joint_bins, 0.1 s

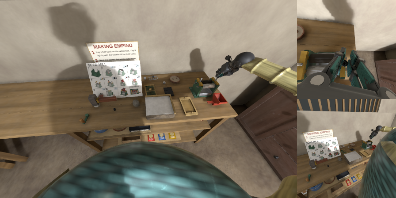R joints 95 66 84 99 69 60 40, 872 -452 193, 58 -1 -81, -2 -100 1, 16. Torso joints 631. Camera 127 10 675, 63 10 -77, 15 -99 0

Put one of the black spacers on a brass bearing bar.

128 128 128 128 128 127 128 1 128
